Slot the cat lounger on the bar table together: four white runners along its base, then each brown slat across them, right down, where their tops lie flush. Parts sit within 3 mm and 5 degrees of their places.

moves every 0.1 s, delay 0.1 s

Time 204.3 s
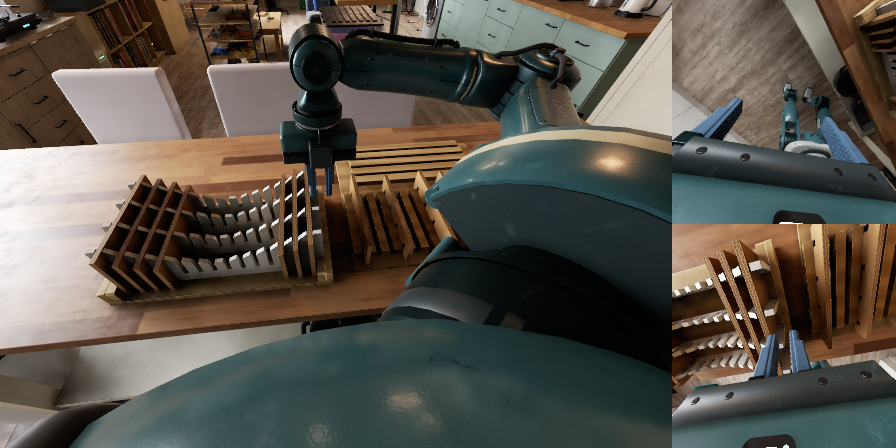C549 R493584341499600501599500512017e564540345 L402548238500600500570500572110e382516168 E454549

R556502505
R556503505
R556503505
R556503505
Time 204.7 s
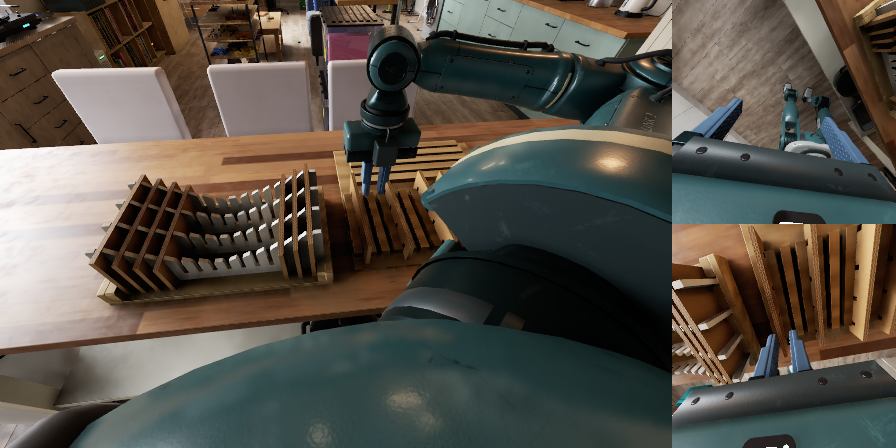C549 R517585343499600500599501512017e588538329 L402548238500600500570500572110e382516168 E454549

R556503505
R556504505
R555504505
R555503505500500499500e517498455
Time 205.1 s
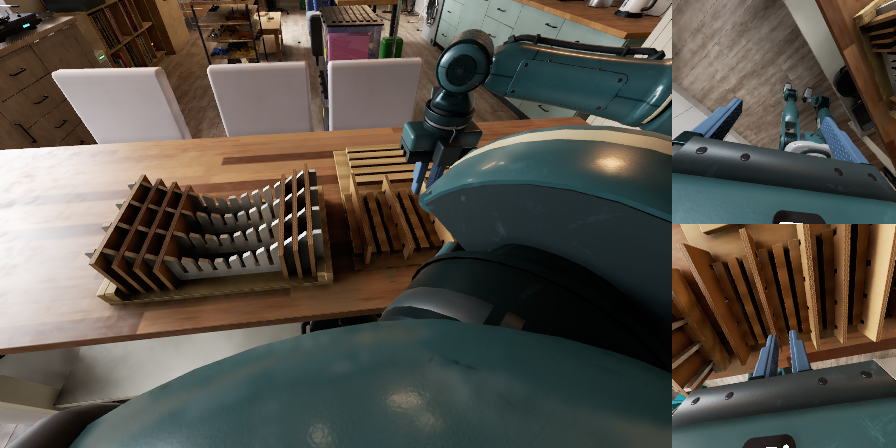C549 R544586345499600500599501511017e605533301 L402547238500600500570500572110e382516168 E454549

R555503505
R556503505
R556503505
R556503505e504500471
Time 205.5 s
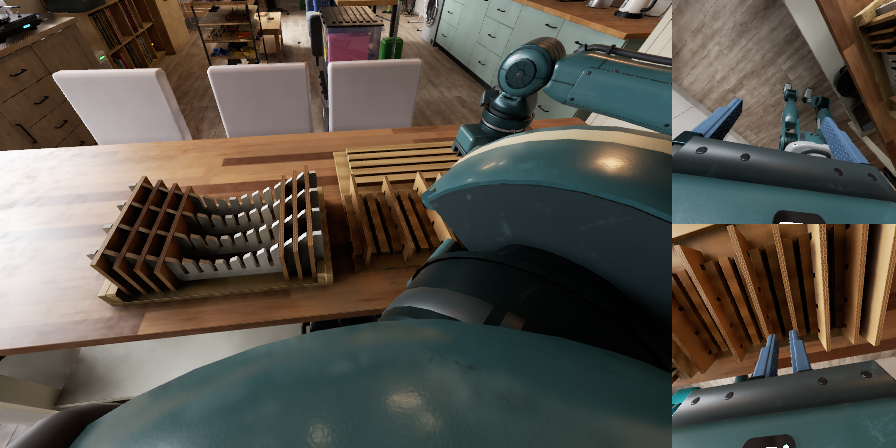C549 R564588347499600500599501512017e609533288 L402548238500600500570500572110e382516168 E454549

R556504505e502503478
R553503505
R551503504
R543503504
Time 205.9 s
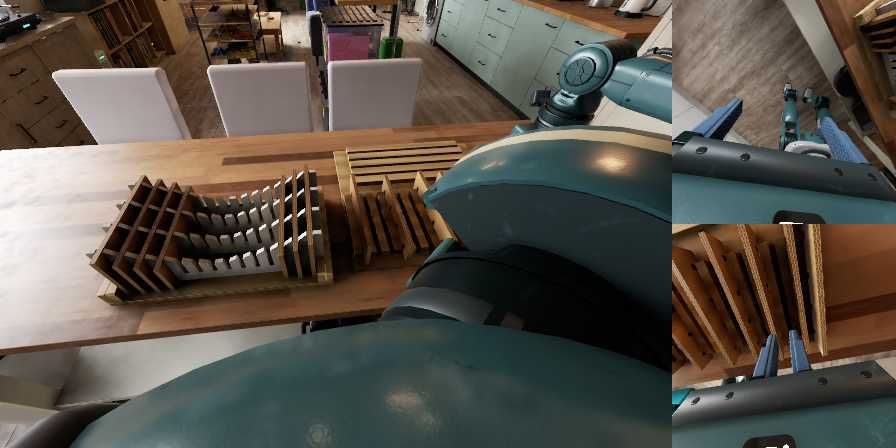C549 R588589348499600500599501512017e610533277 L402548238500600500570500572110e382516168 E454549

R535503503
R521504502500500499500
R510506501
R503505501
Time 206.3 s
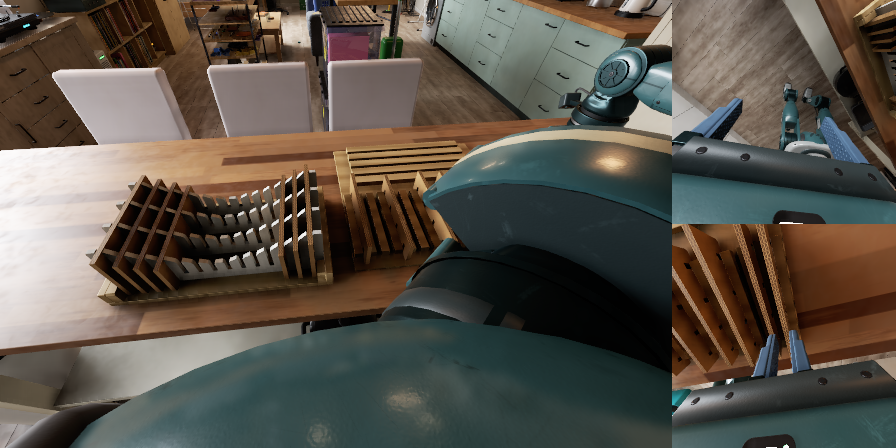C549 R600591349499600500599501512017e610533275 L402548238500600500570500572110e382516168 E454549

hold
hold
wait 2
R499503504
R498507509
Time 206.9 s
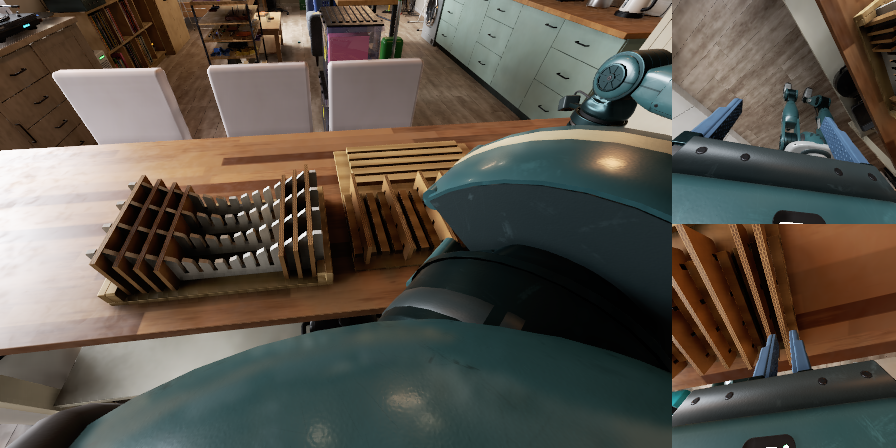C549 R601592350500600500599500511017e610533275 L402548238500600500570500572110e382516168 E454549

R498511516
R497514519
R497516516e499509516
R499517511
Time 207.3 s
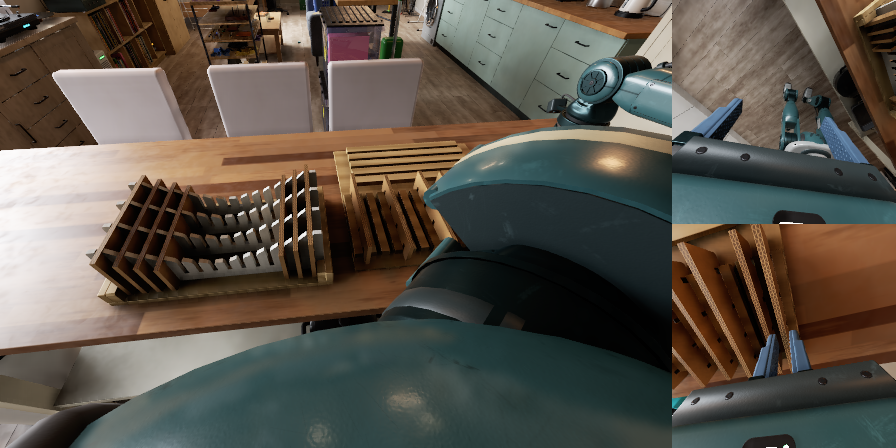C549 R600597355500600500599500512017e610534282 L402548238500600500570500572110e382516168 E454549

R500513506
R500509503
R499504502
hold
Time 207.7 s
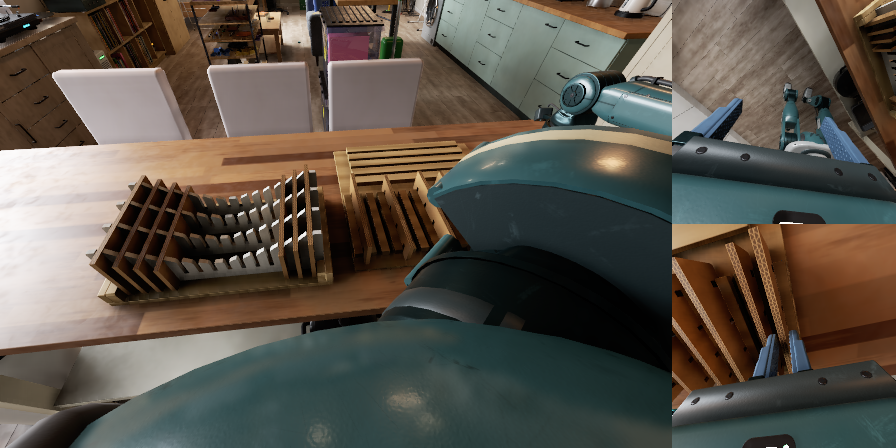C549 R599602359500600500599500511017e609537285 L402548238500600500570500572110e382516168 E454549

hold
R501500499500500501483
hold
R500500500
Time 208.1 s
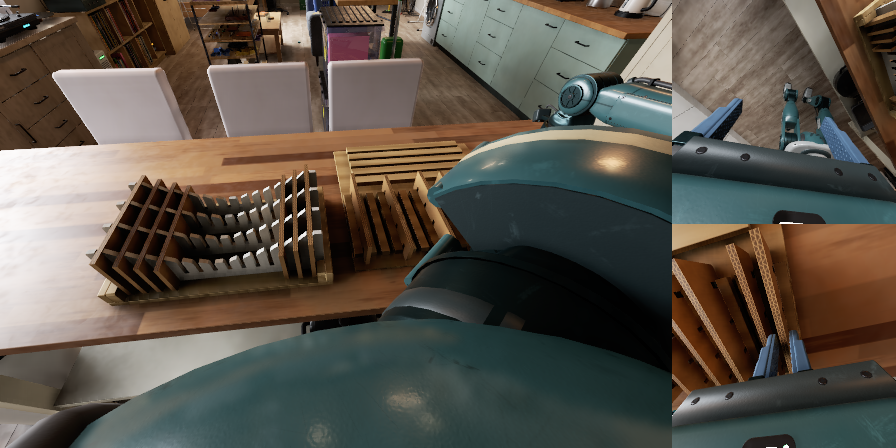C549 R599603359499600500599501512016e609537285 L402548238500600500570500572110e382516168 E454549

hold
hold
hold
R500494500
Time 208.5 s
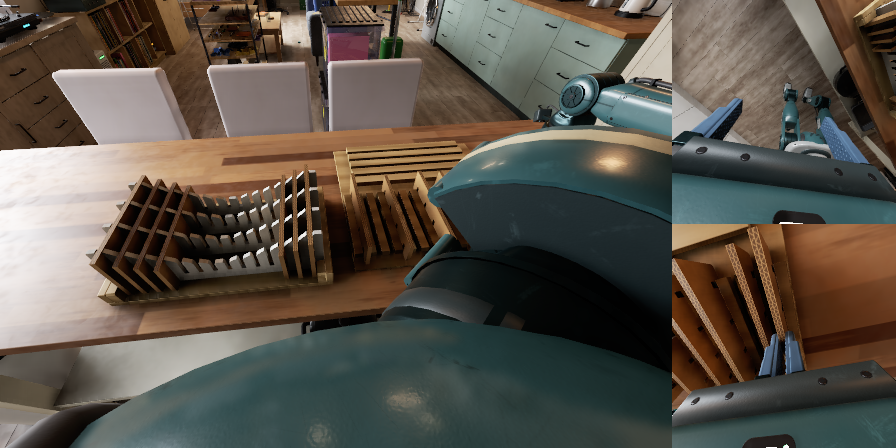C549 R599603359499600500599501511007e609537285 L402548238500600500570500572110e382516168 E454549

R500485500
R499472500
R497463499
R488465498
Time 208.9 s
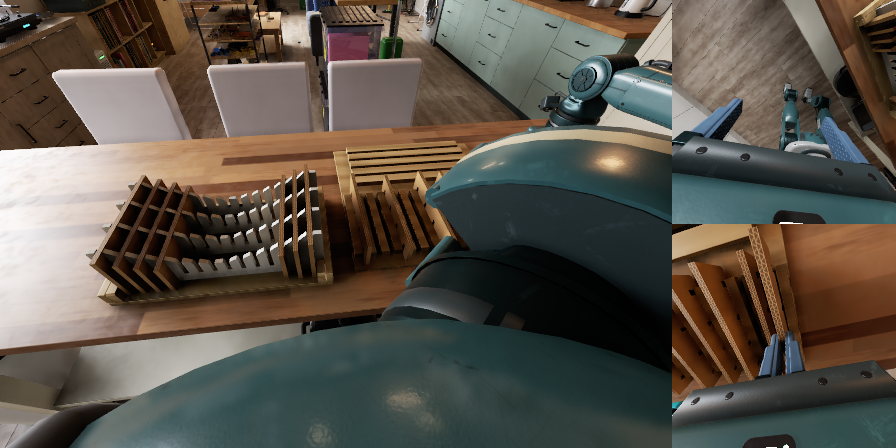C549 R599594359499600500599501511007e609535285 L402548238500600500570500572110e382516168 E454549

R476474497
R462484495e499498505
R451491493e499501507
R446493493e498500512
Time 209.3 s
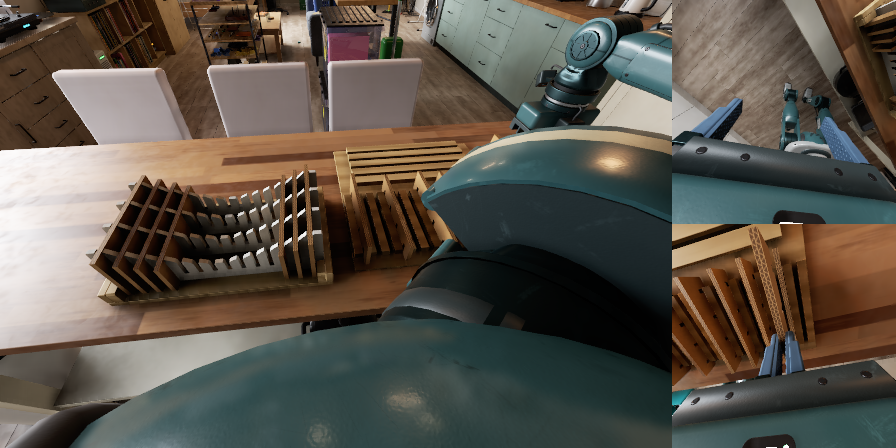C549 R587584357499600500599501511007e609532285 L402548238500600500570500572110e382516168 E454549

R445493492e497499516
R444494492e496501521
R444494492e494503526
R444493492
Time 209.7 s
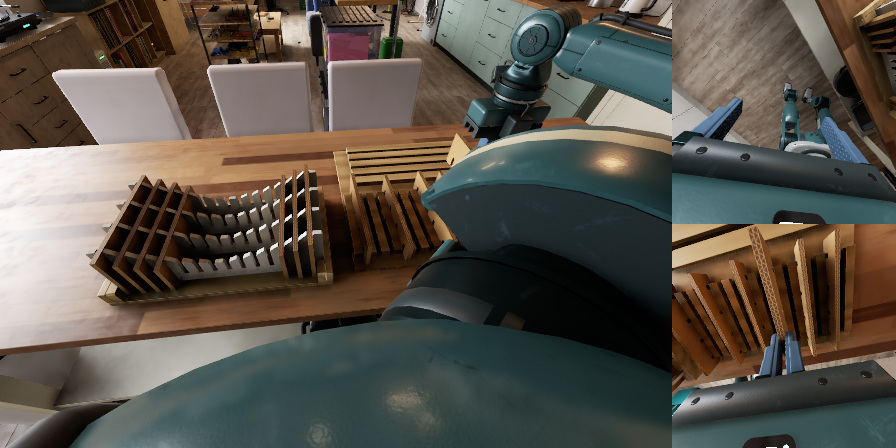C549 R563581354500600500599500511007e608533292 L402548238500600500570500572110e382516168 E454549

R444493492
R445493492
R445494492
R445494492
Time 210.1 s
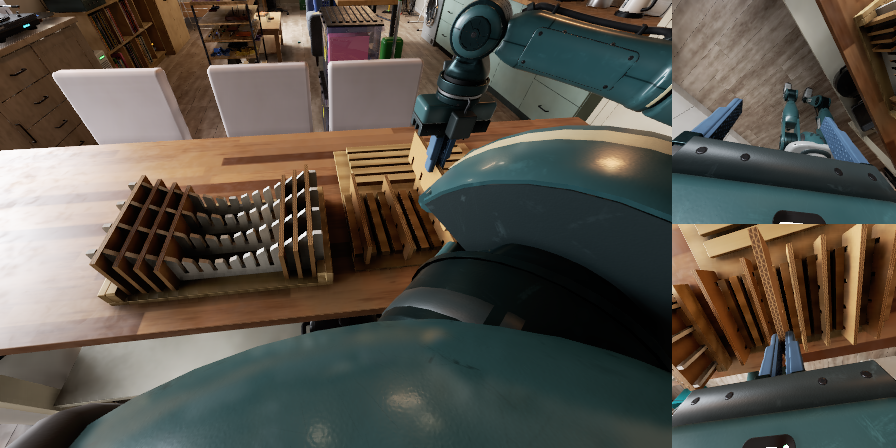C549 R537578350500600500599500512007e600534312 L402548238500600500570500572110e382516168 E454549

R445493492
R444493492
R444494492
R444494492
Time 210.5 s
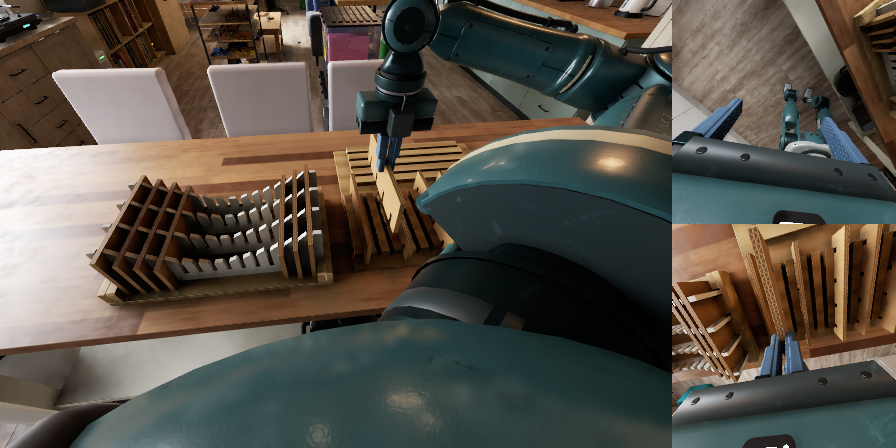C549 R516575347500600500599500512007e589536327 L402548238500600500570500572110e382516168 E454549

R444493492
R445493492e445505533
R446494492e444500527
R450494493e447499520
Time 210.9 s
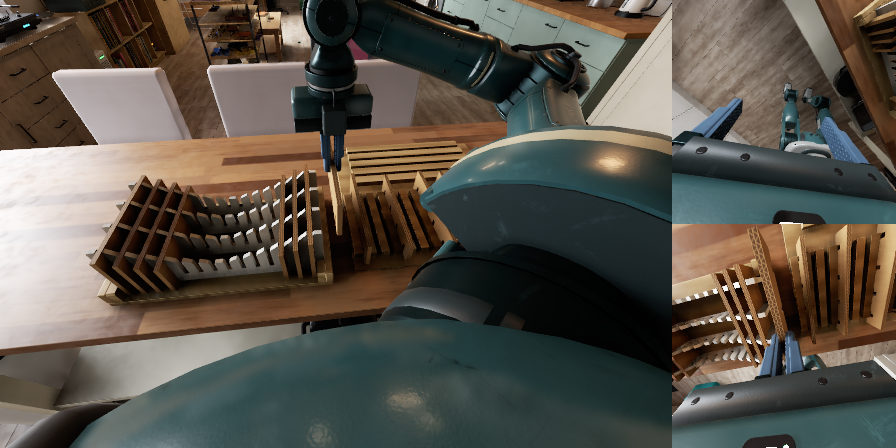C549 R492572344500600500599500512007e567541344 L402548238500600500570500572110e382516168 E454549

R455495493e453497514
R460502494e461495510
R465510495e468498506
R469514495e473501504
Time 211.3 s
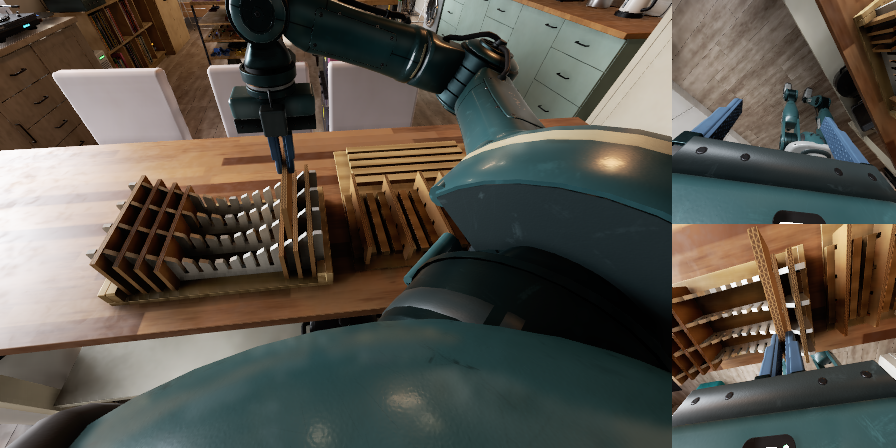C549 R474572341500600500599500512007e546539350 L402548238500600500570500572110e382516168 E454549

R473514496e476504502
R483512497
R493510499
hold
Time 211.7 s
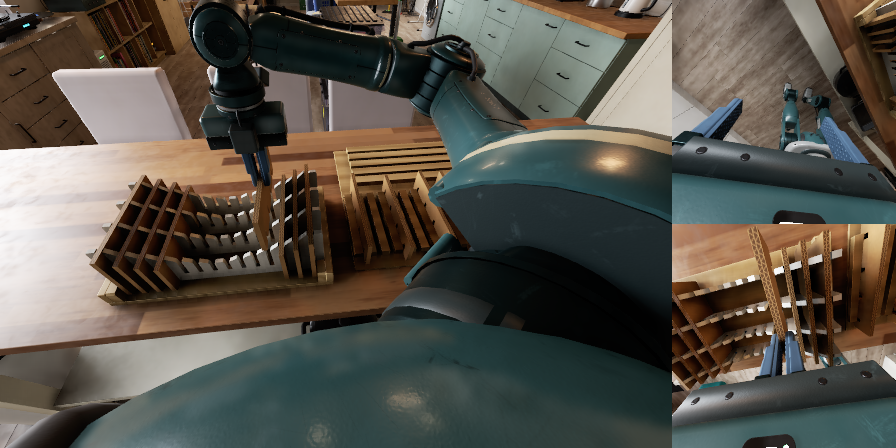C549 R464577340500600500599500512007e536541351 L402548238500600500570500572110e383516168 E454549

R500502500
hold
hold
hold
R501505499
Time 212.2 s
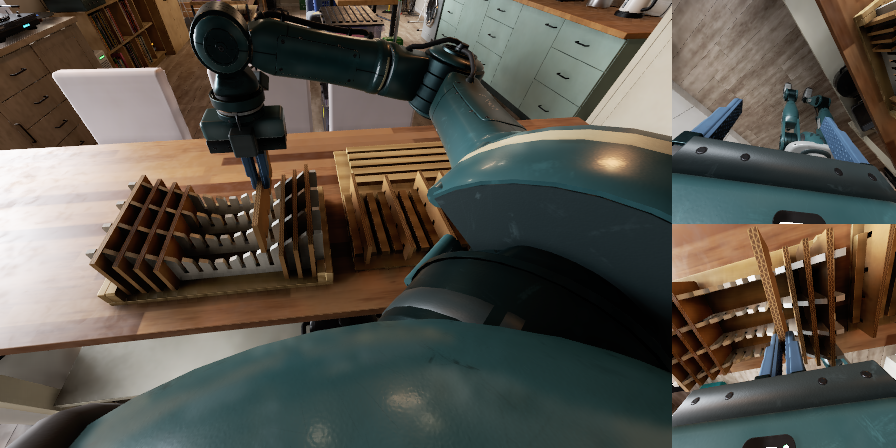C549 R464578340500600500599500512007e536541351 L402548238500600500570500572110e382516168 E454549

R501510499
R501513499
R500513499
R500513499
